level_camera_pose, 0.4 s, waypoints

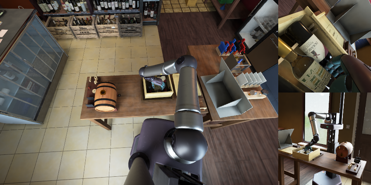R 163 894 489, 7 98 -19, 100 -6 8, 52, tips 14 16 124, 20 81 125, 4 85 125, -12 85 122, -28 84 109. Base. Camera 940, 0 90 43, 100 0 0
R541724372507598481600494508052t500500500i500500500m500500500r500500500l500500500 B500500500

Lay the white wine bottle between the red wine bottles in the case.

R540724372508598481599493508066t502489499i501510499m500498500r500498500l500501500
